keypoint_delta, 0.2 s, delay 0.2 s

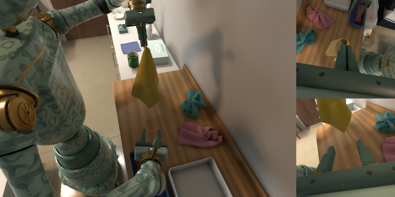R 8 603 327, 4 32 95, 100 1 -5, 49. L -21 369 597, 16 78 -60, -96 -1 -27, 2. Base. Camera 767, -1 77 64, 100 1 0

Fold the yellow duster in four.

R500500500 L500500500504500501496500499 B500500500
